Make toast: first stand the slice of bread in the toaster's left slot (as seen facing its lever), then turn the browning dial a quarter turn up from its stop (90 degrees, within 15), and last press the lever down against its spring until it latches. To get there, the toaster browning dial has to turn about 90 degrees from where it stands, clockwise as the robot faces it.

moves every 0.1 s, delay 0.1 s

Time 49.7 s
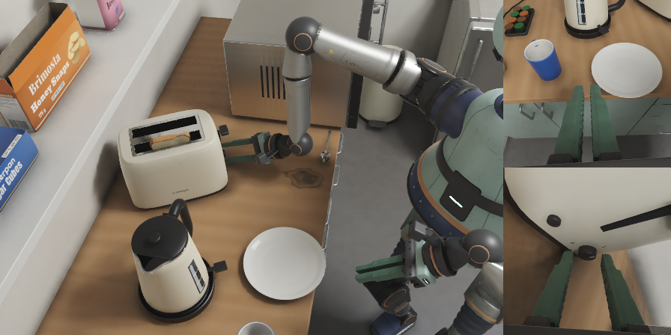C549 R464761496413541529481419555033e520667497 L539721373421559514518500598007e628714314

R499501500
hold
R500500500500500500481
hold
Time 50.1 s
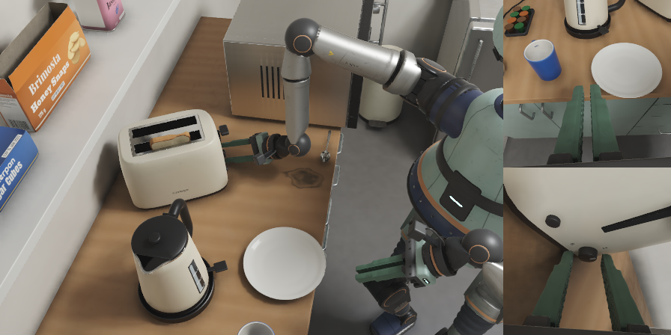C549 R464761496414541529481419555033e520668496 L539721373421559514518500598007e628714314

hold
hold
R500500500499500499500
R500500500495502498500e505497514
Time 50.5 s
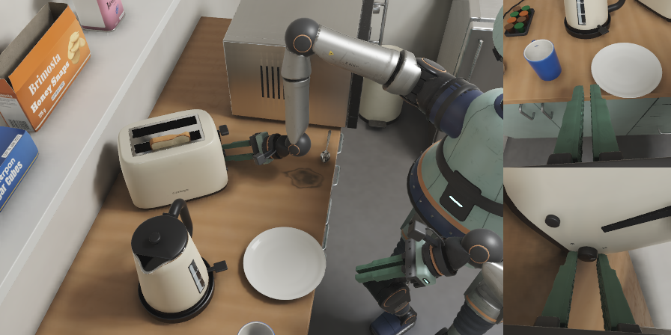C549 R464761496414541529480419556023e520668497 L539721373421559514518500598007e628714314

R500500500490504496500e510496527
R500501501487504494500
R500501501486505494500
R501501502486505494500
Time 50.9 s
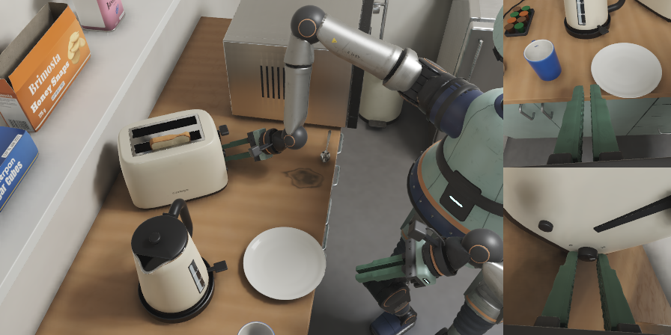C549 R464761495418552526477431568023e523665506 L539720373421559514518500598007e628714314

R501501502485505493500
R501501502485505492500e514490516
R501501502485505492500
R501501503485505492500
